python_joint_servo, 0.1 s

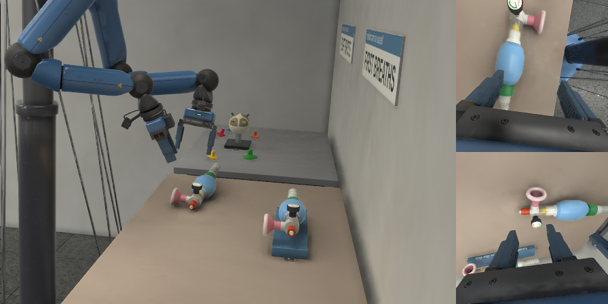R joints 2 -46 131 2 -60 14, 257 -215 168, 44 1 -90, 25 96 13, 49. L joints -35 7 91 17 -101 102, 361 -62 152, -21 -20 -96, -89 45 10, 94. Torso joints 845. Base. Camera -130 -2020 589, 29 93 -21, 96 -28 6
right.servo_j([0.033, -0.798, 2.295, 0.029, -1.045, 0.243])
right.gripper.move(0.049)
left.servo_j([-0.616, 0.131, 1.591, 0.297, -1.769, 1.785])
left.gripper.move(0.094)
torso.move(0.845)
base.move(0.000, 0.000, 0.000)

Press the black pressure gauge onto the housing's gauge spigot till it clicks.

right.servo_j([0.031, -0.795, 2.292, 0.028, -1.045, 0.245])
left.servo_j([-0.617, 0.133, 1.586, 0.298, -1.772, 1.786])
